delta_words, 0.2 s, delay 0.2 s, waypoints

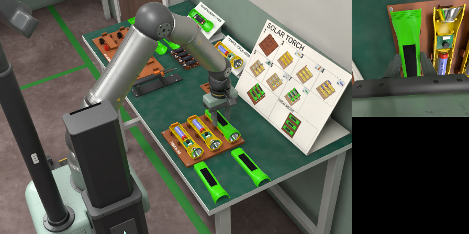R 58 1155 1284, 0 100 0, -89 0 -45, 40. Camera 1206, -6 66 75, 100 9 0

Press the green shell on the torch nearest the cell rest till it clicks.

R up 1 tipaway 0 close 8
